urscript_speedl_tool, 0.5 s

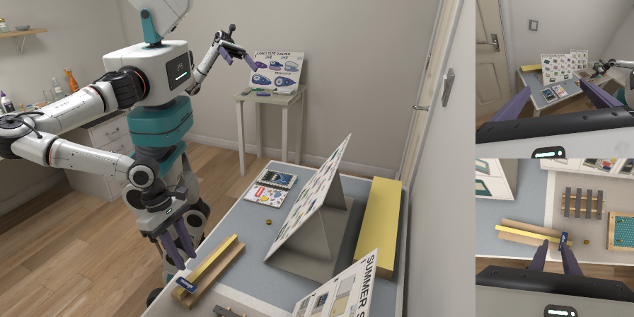R -172 601 552, 26 95 -16, -53 0 -85, 33. L 7 288 1372, 37 35 -86, -79 -37 -49, 128. Base. Camera 704, -3 49 87, 100 6 0

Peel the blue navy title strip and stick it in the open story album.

speedl(in_tool([0.002, 0.044, -0.002, -0.02, 0.00, 0.11]), a=5) # right
rq_move(189) # right
speedl(in_tool([0.000, 0.000, 0.000, 0.00, 0.00, 0.00]), a=5) # left
rq_move(0) # left
set_base([0.000, 0.000, 0.000])
